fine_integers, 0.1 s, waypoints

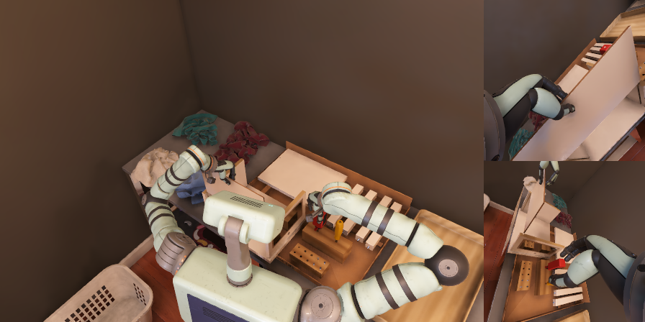R 348 -106 421, 0 0 -100, 75 66 0, 40, tips 13 13 104, 18 66 106, 3 66 106. L 407 232 377, 3 -10 -99, -92 38 -6, 0, tips 14 -31 104, 18 -43 105, 2 -41 103. Base. Camera -373 -312 1373, 62 38 -69, 45 -89 -9
34754,-10632,42137,-12992,-28580,8,4027,1273,1301,10441,1770,6594,10569,332,6583,10555,40736,23232,37679,17197,-25837,1555,0,1363,-3148,10372,1760,-4260,10495,177,-4116,10291,0,0,0

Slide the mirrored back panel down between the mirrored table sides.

34744,-10621,42141,-12983,-28620,-77,4128,1265,1152,10433,1765,6633,10522,273,6608,10480,40730,23102,37828,17293,-25799,1485,95,1569,-5555,9260,1598,-2630,9652,389,-3419,9880,-31,-54,10
